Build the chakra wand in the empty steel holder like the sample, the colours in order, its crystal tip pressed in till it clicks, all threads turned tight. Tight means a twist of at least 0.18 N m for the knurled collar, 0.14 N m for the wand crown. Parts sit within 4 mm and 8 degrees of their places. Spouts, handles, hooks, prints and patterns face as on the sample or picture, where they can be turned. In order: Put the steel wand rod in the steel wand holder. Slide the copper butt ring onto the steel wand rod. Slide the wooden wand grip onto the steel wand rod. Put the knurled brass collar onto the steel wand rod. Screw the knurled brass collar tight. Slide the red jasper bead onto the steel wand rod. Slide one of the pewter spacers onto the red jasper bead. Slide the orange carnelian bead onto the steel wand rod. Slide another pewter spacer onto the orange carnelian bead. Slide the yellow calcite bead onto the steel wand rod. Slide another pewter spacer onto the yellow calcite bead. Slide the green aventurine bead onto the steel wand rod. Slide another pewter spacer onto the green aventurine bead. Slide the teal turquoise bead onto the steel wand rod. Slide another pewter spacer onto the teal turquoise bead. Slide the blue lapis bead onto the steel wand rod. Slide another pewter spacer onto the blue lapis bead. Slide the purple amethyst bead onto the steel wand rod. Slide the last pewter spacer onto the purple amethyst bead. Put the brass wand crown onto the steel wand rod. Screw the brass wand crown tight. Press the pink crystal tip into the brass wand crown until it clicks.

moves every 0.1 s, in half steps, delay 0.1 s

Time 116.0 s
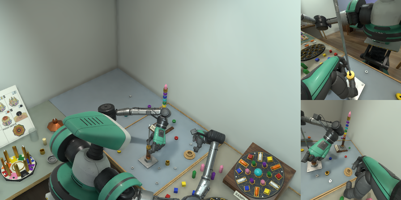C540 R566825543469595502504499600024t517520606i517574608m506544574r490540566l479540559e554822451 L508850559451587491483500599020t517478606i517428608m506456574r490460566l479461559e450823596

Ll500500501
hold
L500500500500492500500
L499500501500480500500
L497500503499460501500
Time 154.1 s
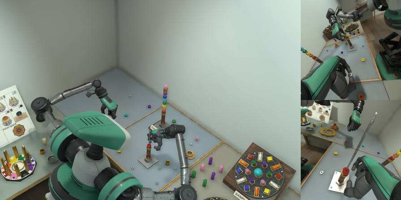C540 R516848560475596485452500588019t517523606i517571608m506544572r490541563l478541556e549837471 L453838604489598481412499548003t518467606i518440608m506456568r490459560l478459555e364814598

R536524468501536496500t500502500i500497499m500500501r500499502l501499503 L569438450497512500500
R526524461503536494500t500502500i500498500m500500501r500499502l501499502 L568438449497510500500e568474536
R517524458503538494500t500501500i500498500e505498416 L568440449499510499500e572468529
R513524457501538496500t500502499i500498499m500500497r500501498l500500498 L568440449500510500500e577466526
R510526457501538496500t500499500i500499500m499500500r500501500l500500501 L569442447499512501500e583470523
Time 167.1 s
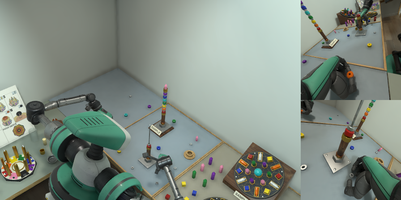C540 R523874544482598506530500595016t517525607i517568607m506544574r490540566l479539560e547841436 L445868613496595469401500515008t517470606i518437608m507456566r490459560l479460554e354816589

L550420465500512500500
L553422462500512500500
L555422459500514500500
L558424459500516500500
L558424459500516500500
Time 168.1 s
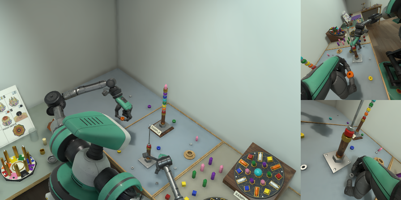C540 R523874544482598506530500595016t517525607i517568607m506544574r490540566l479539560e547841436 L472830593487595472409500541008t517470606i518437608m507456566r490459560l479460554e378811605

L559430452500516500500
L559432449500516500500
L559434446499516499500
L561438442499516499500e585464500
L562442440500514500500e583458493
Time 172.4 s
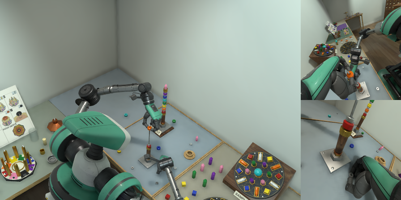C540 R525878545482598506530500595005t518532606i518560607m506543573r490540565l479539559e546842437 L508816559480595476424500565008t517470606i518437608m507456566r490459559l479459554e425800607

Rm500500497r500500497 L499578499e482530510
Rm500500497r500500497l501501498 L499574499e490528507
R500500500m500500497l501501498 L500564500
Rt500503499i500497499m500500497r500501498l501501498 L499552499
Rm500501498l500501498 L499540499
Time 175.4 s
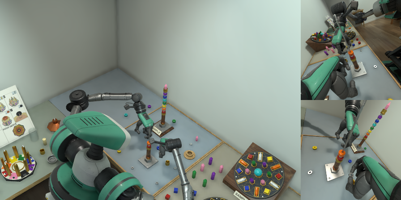C540 R525844550479598499497501600004t517533606i518560608m506545566r490542559l479541553e552833451 L495847580481595476422500563020t516478606i517428608m507456574r490460566l478461559e405813611

R512398508500462503500 L410528534
R509400508500462503500 L414534518
R505398510500462503500 L424536496500498503500
R493398510499464501500 L431540476
R479398510499466501500 L434544459500498500500
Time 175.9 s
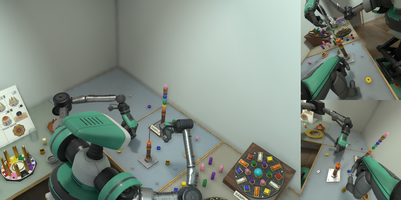C540 R526817552479597491463500593004t517533606i518560608m506545566r490542559l479541553e553823469 L474856582481595476421500562020t516478606i517428608m507456574r490460566l478461559e383816607

R458408515499468501500 L442548456
R438424519500470500500 L458548466500498500500
R434450520500476500500e480460556 L475546482
R443476520499484501500e484476537 L487542490
R459496517499490501500 L493534496
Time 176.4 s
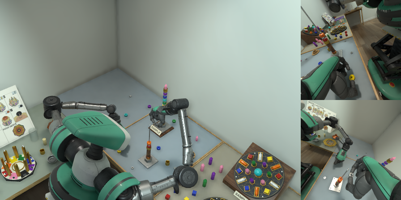C540 R512801556481597485442501581004t517533606i518560608m506545566r490542559l479541553e548811485 L464869575481595476420500561020t516478606i517428608m507456574r490460566l478461559e373818603

R474506513501494501500 L499520499
R486510509 L500510500
R493508504
R497504500
hold
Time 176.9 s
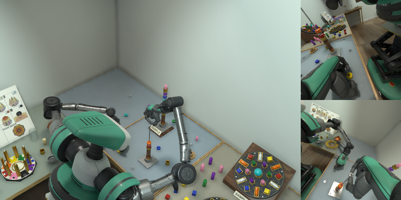C540 R508802558481597485440500580004t517533606i518560608m506545566r490542559l479541553e547812487 L464872575481595476421500561020t516478606i517428608m507456574r490460566l478461559e372819603

R500500500
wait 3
R500500497 L501500499
R503504497 L503504500
R503506497 L506508500
R501508499 L507510501
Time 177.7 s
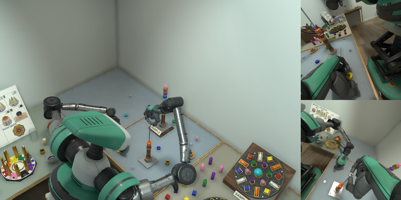C540 R509803558481597486440500580004t517533606i518560608m506545566r490542559l479541553e547813487 L464872575481595476421500561020t516478606i517428608m507456574r490460566l478461559e373819603

R500510500 L507508501
R500510500 L506508500
R500510500 L507508498
R500508500 L507510498
R500506500 L506510500t500499500i500501500
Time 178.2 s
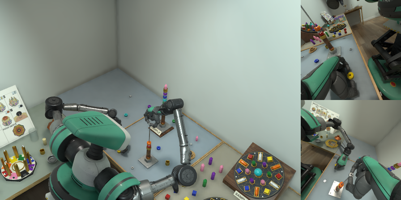C540 R509806558481597486440500580004t517533606i518560608m506545566r490542559l479541553e548815486 L466874575481595476421500561020t516478606i517428608m507456574r490460566l478461559e375820604

L503510500t500496499i500504499m500500498r500500498l501500499
L501508499t500499500i500501500m499500500r500501500l501500500
R499500499 L500510500t501497499i501503499m500500499r500500499l500500499
L500510500t501500500i500501500m500500501r500500501l500500501
L500510500i500502500
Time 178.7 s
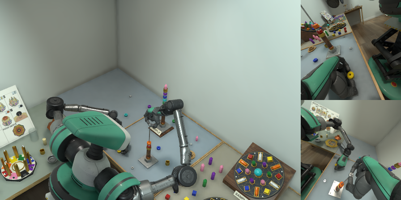C540 R509806558481597486440500580004t517533606i518560608m506545566r490542559l479541553e548815486 L467877575481595476420500561016t517475606i517431607m506456573r490460565l479461559e376821604

L500510500t500499500i500503499m500500498r500499498l500500498
L500498500t499500500i500499500m500500501r500500501l501500500
L499498499t499500501i500499501m500500501r500500501l500500501
hold
hold
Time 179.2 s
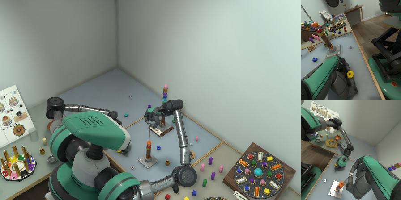C540 R509807558481597485440500580004t517533606i518560608m506545566r490542559l479541553e548815486 L467878575481595476421500561015t517475606i517432608m506457574r490460566l479461559e376821604

Rt501502499
hold
L500500500t501498501i500502500
R500508500499500501500 Lt501495500i501505500
R500518500 L500498500
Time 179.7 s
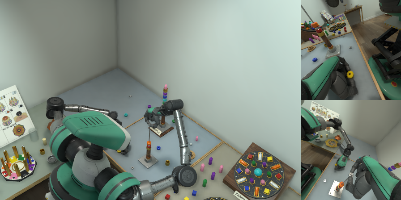C540 R509807558481597485440500580004t518533606i518560608m506545566r490542559l479541553e548815486 L467878575481595476421500561013t517473606i517434608m506456574r490460566l478461560e376821604

R500532500496500504500 Li500505500
R500544500496500507500 Lt500498500i500505500
R499556499496500507500 Lt500502500i500501499l501500499
R499564499496500504500 Lt500500499i501502498m500500497r500500497l501500498
R500568500497500503500 Ll501500497
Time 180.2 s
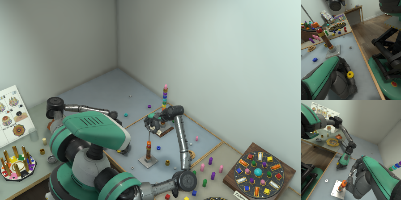C540 R509819558476595482440500580004t518533606i518560608m506545566r490542559l479541553e548824483 L467878575481595476421500561010t518472606i518437608m506456574r490460566l479461559e376821604

R500568500 Lt500496499i500503499m500500497r500500497
R499562499 Lm500500497r500500497l500500497
R499554499 Lm500500497r500500497
R499542499 Li501504499m500500497r500500497l500500498
R500532500 Lm500500497r500499498l500499498
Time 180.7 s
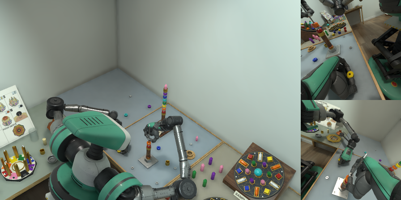C540 R508834558476595482440500580004t518533606i518560608m506545566r490542559l479541553e548832479 L467878575481595476421500561008t518470606i518438608m506456569r490460561l479461555e376821604

R500520500e501504490
R500510500i500498499
Rt500501500i500499500 L499494499
Rt500499500i500501500 L500488500
L504472498
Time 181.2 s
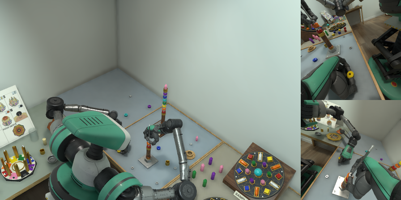C540 R509838558476595482440500580004t518533606i518560608m506545566r490542559l479541553e549833477 L467877575481595476421500561008t518470606i518438608m506456566r490459560l479460554e376820604

L508454494
R504498501t500499500 L519432485500502500500
R511498505500502500500t500497500i500503500 L529416481
R523500508500506500500t499492502i499507500m500499503r500500502l500500502 L535406478499504501500
R534500505501510499500t499494502i499507500m500499505 L535402481
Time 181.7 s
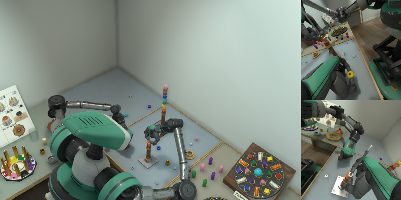C540 R511838559475595482441500581010t518529606i518564608m506544567r490542559l478541554e549833477 L472859571481595476421500562008t518470606i518438608m506456566r490459560l479460554e382818607

R550500484501516499500t499496500m500500506l501497503 L533398482500504500500e549476516
R561502461503522497500m500500505r500500502l501498503 L529396484e546470513
R562502437503530494500r500500502 L529396484500504500500e550468511
R556502423503536494500r500500502l500500503 L534396485e555464508
R549500417503538494500r500500502l500500502 L538398486e564460505
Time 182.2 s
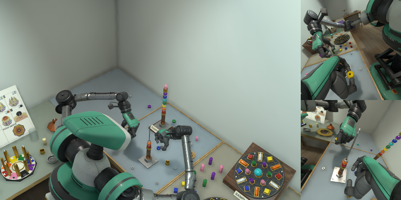C540 R525838548475596490461500592016t517525606i517568608m506544574r490541563l479539558e552834459 L481832567480595476423500564008t518470606i518438608m506456566r490459560l479460554e395810610

R540504414501538493500r500500502 L541402486499502501500e567460502
R537506411500538494500 L549408486e576460498
R534506411500536494500r500499501 L559410484e579458492
R526512417500530494500r500499501 L569418483e586456485
R515522429498524496500 L574432482e587456478
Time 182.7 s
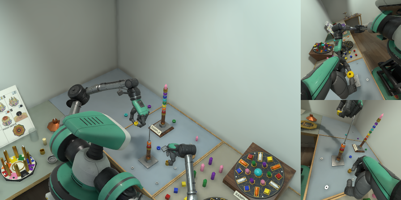C540 R534840528479598498490500600016t517525606i517568608m506544574r490541565l479539559e549830432 L493809564479595476424500565008t518470606i518438608m506456566r490459560l479460554e410801609

R511522445500518497500 L569454482
R510520454500514497500 L558476483
R505514469499508499500 L538494486
R502508483 L522504491500500497500
R503502494500502500500 L511508497
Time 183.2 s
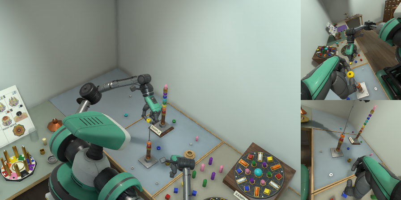C540 R537845516481598501504500600016t517525606i517568608m506544574r490540566l479539559e538818410 L508801559479595476424500565008t518470606i518438608m506456566r490459560l479460554e428794604

L504508498
hold
hold
L500498500
hold
hold
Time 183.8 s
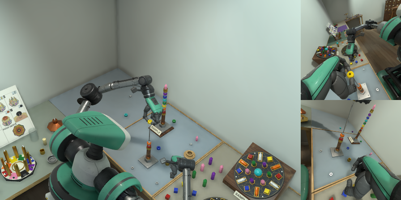C540 R537845516481598501504500600016t517525606i517568608m506544574r490540566l479539559e538817409 L508802559480595476424501565008t518470606i518438608m506456566r490459560l479460554e429795604

hold
L500500497
L500504497
L500506497
R499500499 L500508497
L500508500
L500508500
